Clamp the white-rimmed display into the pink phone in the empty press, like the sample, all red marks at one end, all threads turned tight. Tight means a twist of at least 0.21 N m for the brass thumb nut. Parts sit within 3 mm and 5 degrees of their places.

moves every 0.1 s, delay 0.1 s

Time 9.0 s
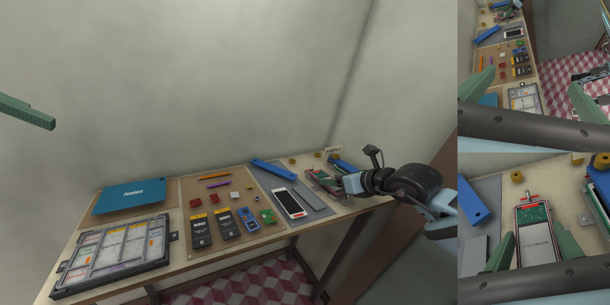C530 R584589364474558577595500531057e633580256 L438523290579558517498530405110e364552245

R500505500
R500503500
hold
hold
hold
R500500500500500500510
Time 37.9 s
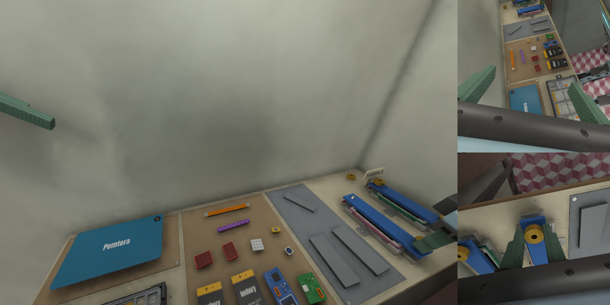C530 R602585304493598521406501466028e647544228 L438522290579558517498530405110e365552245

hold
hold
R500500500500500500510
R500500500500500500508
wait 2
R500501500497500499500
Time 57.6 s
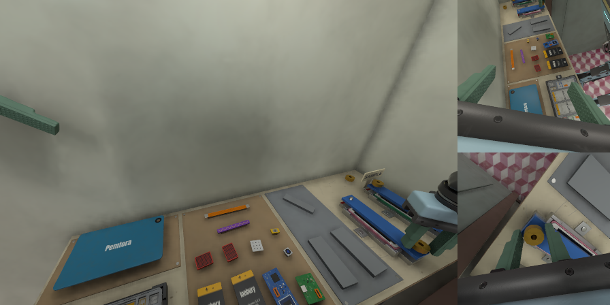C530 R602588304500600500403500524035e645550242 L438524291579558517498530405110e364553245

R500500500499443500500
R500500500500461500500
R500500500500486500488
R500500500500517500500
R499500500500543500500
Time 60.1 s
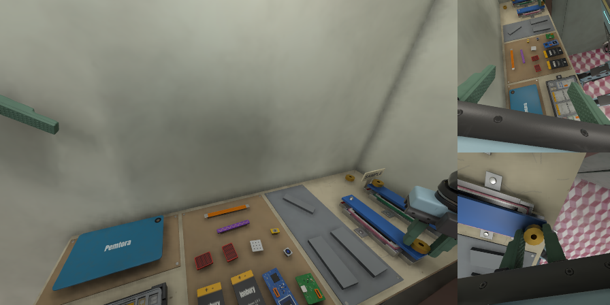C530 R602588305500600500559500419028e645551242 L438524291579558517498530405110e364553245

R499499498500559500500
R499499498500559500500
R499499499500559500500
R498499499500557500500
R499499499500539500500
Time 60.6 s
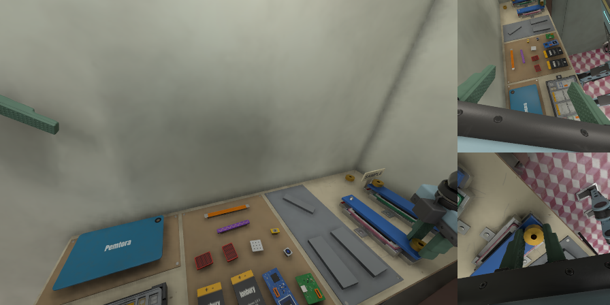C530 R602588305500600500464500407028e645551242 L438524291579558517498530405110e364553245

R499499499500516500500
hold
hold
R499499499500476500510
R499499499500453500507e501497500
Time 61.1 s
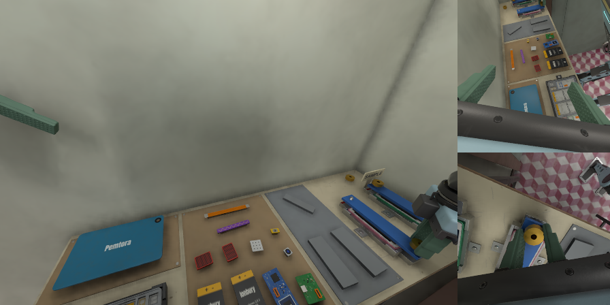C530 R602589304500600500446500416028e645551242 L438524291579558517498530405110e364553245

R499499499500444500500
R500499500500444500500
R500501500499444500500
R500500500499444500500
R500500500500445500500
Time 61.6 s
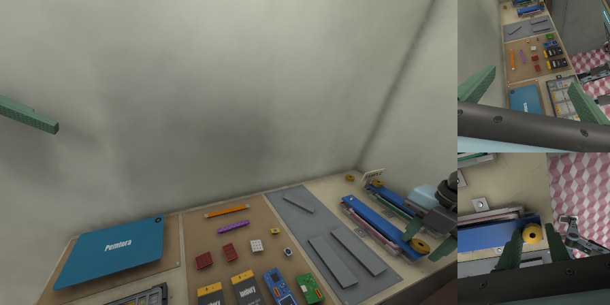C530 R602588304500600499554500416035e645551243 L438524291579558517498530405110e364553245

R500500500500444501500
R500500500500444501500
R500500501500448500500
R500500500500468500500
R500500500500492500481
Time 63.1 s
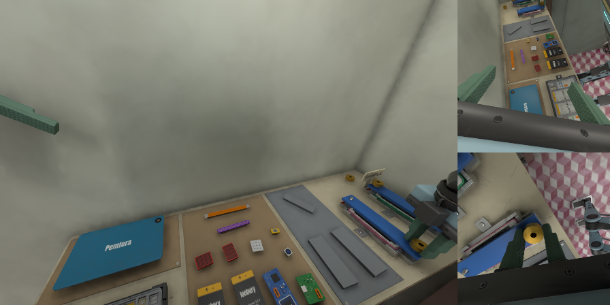C530 R602588305500600500485500401028e645551243 L438524291580558517498530405110e364553245

R501499499500532499500
hold
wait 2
R500500500500500500500
hold
hold
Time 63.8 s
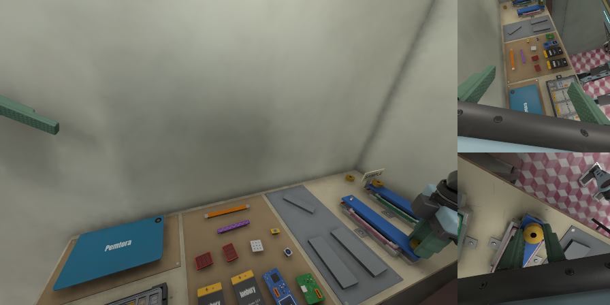C530 R602589305499600500449500414028e645551243 L438524291579558517498530405110e364553245

hold
R500500499500500500510
R500500499500500500508
hold
hold
R500499500
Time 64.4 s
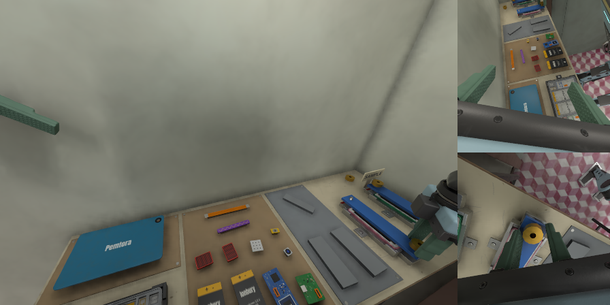C530 R602589305499600500449500414036e645550243 L438524291579558517498530405110e364553245

R500495499
R501490499500499500500
R501484501500497500500
R500480504501492500500
R500477509501483499500
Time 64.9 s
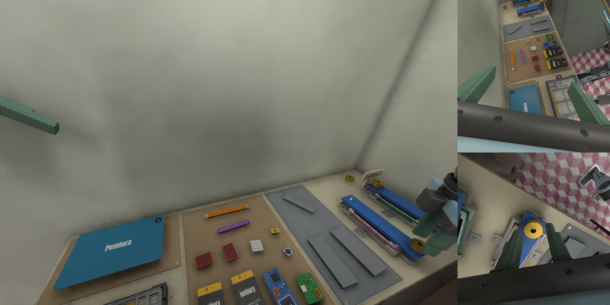C530 R602583305500600500452500412036e645550243 L438524291579558517498530405110e364553245

R501476514501473499500
R503478518501464499500e493502521
R504479521501458499503e494492518
R504480523502454498500e494487517
R504482524502451497500e494485516
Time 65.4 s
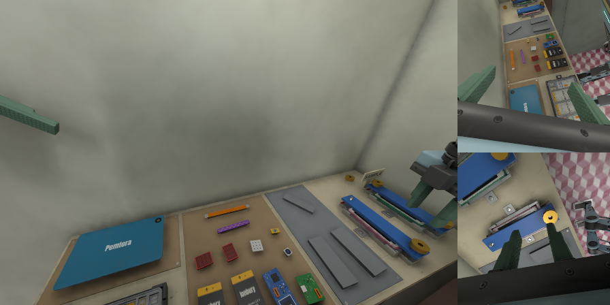C530 R603571314500600503512503401039e641551253 L438524291579558517498530405110e364553245

R504485525502449496500e493488516
R504488525502448496500e492493516
R504492525502448496500e493494514
R504494525501449496503e493492513
R504494525501449495500e493490513
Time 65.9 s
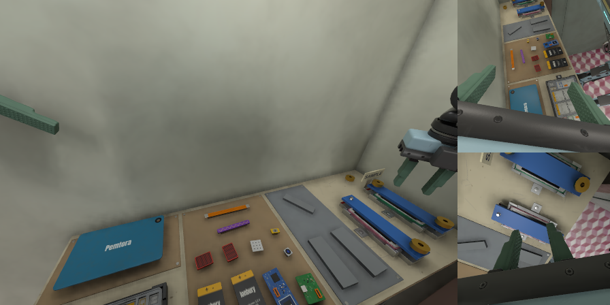C530 R605564327502600508588502453039e637546262 L438524291579558517498530405110e364553245

R503495525501448494500e493491512
R504496525501448493500e492494513
R504498525501449493500e491497514
R504501525501449493500e492499512
R504504525500448492500e491499513
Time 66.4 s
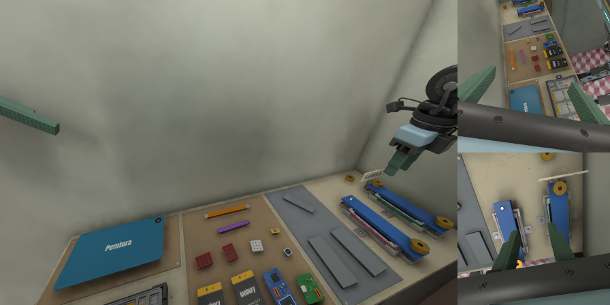C530 R607562341504599513589490545042e632542269 L438525291579558517498530405110e364553245

R504505525500449492500e491498512
R504506525500449492500
R504506525500449491500
R504508525499449490500
R504511525499449489500
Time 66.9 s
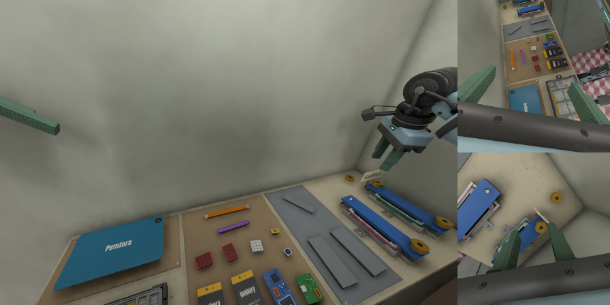C530 R609565355505598517511482598042e627541276 L438525291579558517498530405110e364554245

R504516525499449489500
R504522525499450489500
R504526524499450489500
R504526522499453489500
R504524520499459489500
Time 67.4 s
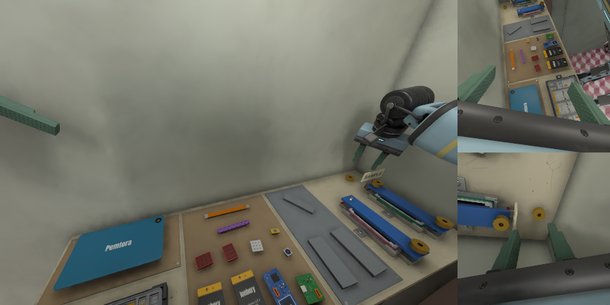C530 R611576369507597522425490566042e621543283 L438525291579558517498530405110e364553245

R502517515499470492500
R501511509500481495500
R501504504500491497500
R501501501
hold
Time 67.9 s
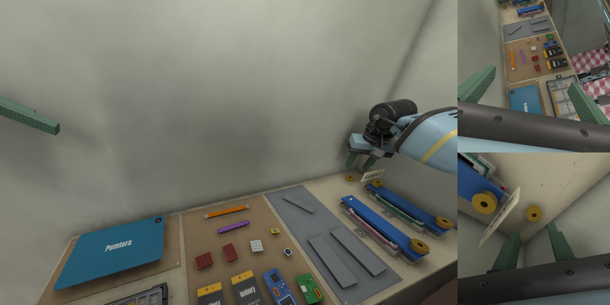C530 R612583375508597524405500531042e617546286 L438525291579558517498530405110e364553245

hold
R500503500
R499507500
R499513500
R499518501
R499520501
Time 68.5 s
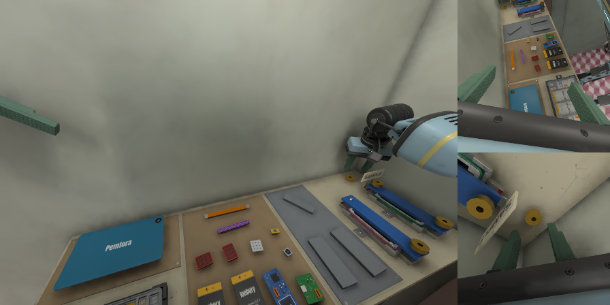C530 R611589375508597524405500531042e617548286 L438525291579558517498530405110e364554245

R499518501
R500515500
R500510500
R500506500
R500504500
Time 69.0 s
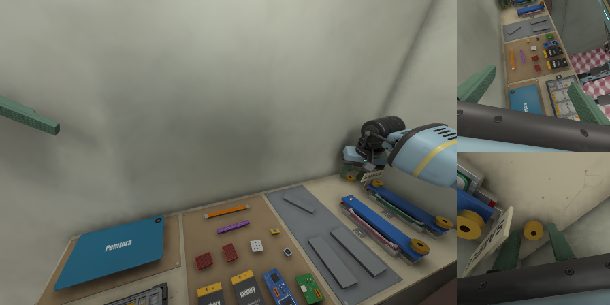C530 R611595375508597524405500531042e618551285 L438525291579558517498530405110e364553245

hold
hold
R500500500500500500480
hold
hold
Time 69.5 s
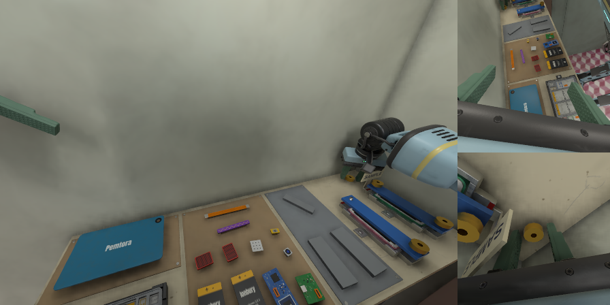C530 R611596375508597524405500531028e618551285 L438525291579558517498530405110e364553245

hold
hold
R500500500500500500492
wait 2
R500497500
R500493500
R499487499500499501500
R497482497500498501500
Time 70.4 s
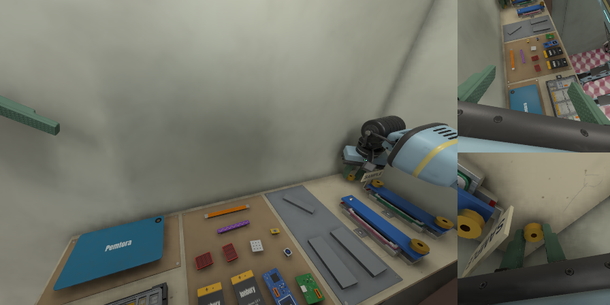C530 R611594375508597524405500531027e618551285 L438525291579558517498530405110e364553245

R493479492500495500500
R487478485499490500500
R480481477499485500500
R474485470499481500500e519494481
R471490466499478500500
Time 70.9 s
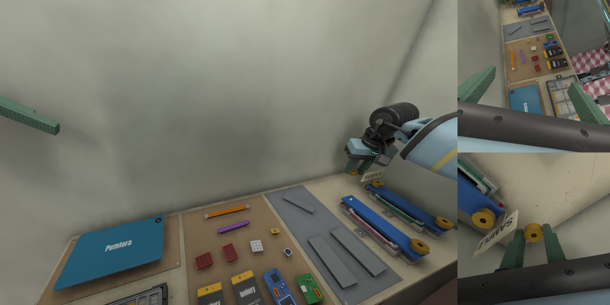C530 R604583367504597525401500513027e622547281 L438525291580558517498530405110e364553245

R469495465499477501500
R471499467500478501500
R475503472500481501500
R482504480500487501500
R489504488500492500500
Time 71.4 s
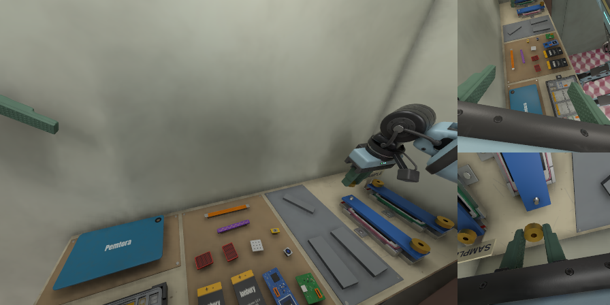C530 R590582349494597525403500475027e631547271 L438524291580558517498530405110e364553245

R495502494500496500500
hold
hold
hold
R502501494
R504502488500500499500
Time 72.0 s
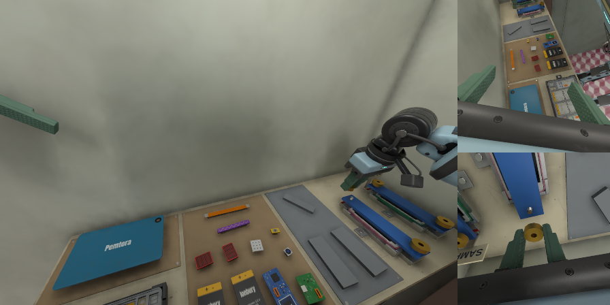C530 R588582347492597525405500470027e633547269 L438524291579558517498530405110e364553245

R504502488
R502503492
R501504496
R501505498
R501505499
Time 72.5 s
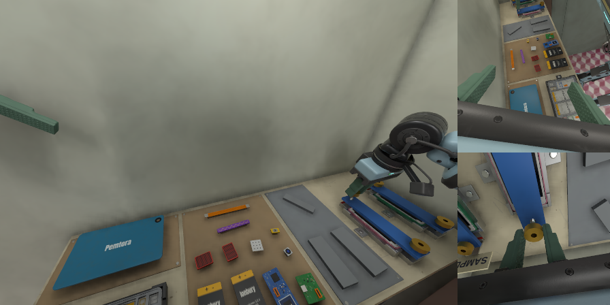C530 R590584342493597525405501470027e635548266 L438524291579558517498530405110e364553245

R500504500
R500503500
R500503500
hold
R500500500
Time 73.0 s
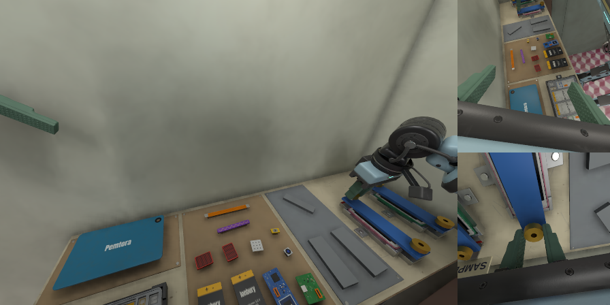C530 R590586342493597525405501470027e635548265 L438524291579558517498530405110e364553245

hold
hold
R500500500501500500510
R500500500501500499509
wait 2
R500502500496500500500
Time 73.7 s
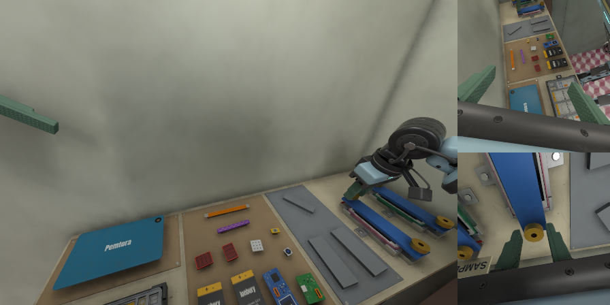C530 R590586342494596526405502470036e635548265 L438524291579558517498530405110e364553245

R500503500489500498500
R500504500484501497500
R499504499483501496500
R500503499487500497500
R500501499494500498500
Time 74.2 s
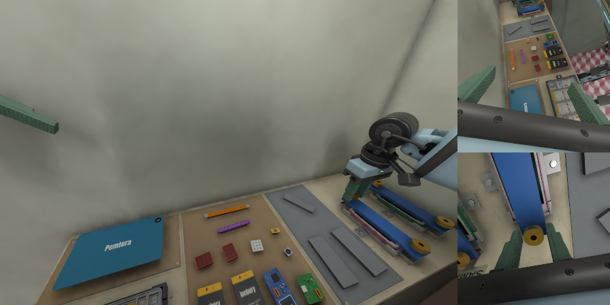C530 R590588342499600503404500471036e629548273 L438524291579558517498530405110e364553245

R501501499499513499486
R500500500500536500500e500497500
R500500500500553500500
R500500500501558500500
R500500500501559500492
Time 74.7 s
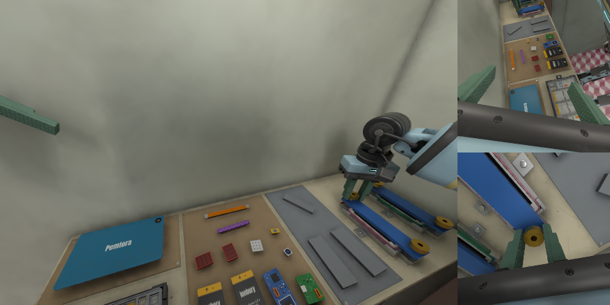C530 R590588342500600500404500527028e628548276 L438525291580558517498530405110e364553245

R500500500500558500500
R501500500500558500500e500499500
R501500500501559500500
R501500500501559500500
R501500499500558500500e501498499
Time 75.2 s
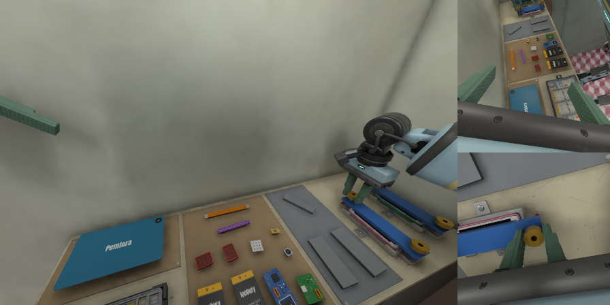C530 R590589342499600500480500598028e628548276 L438525291580558517498530405110e364553245

R501500499500558499500
R501500499500559499500
R501500498500559500500
R501500498500559500500
R501500498500558500500e501497499
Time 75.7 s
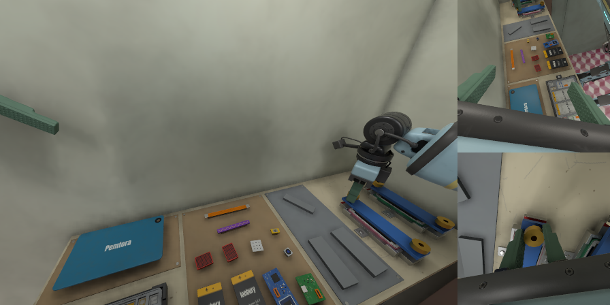C530 R590588342499600500578500562028e628548275 L438524291579558517498530405110e364553245

R501499498500558500500
R500499498500558499500
R500499498500559500500
R500499497500559500500
R500499497500558500500
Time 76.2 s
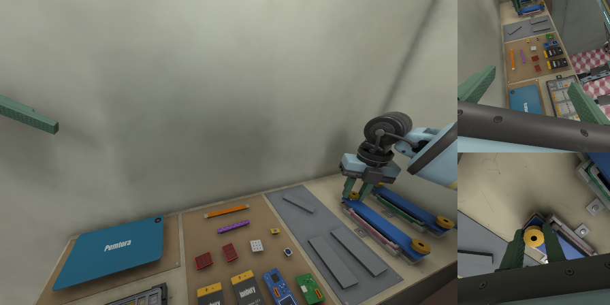C530 R590588342500600501591501459028e628548275 L438524291579558517498530405110e364553245

R499499498500558500500e500498500
R499499498500558500500
R499499498500558500500
R499499498500558500500
R499499498500558500504
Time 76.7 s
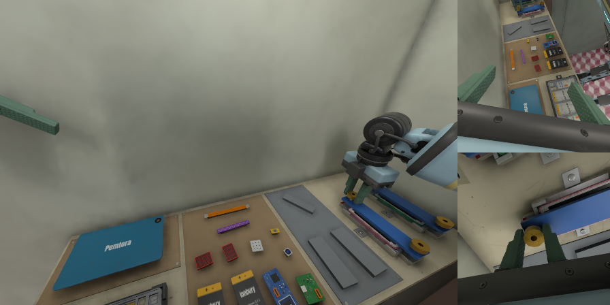C530 R590589342500600500505500400027e628548275 L438524291579558517498530405110e364553245

R499499499500558500500e500497500
R499499499500545500500
R499499499501522500500
hold
hold
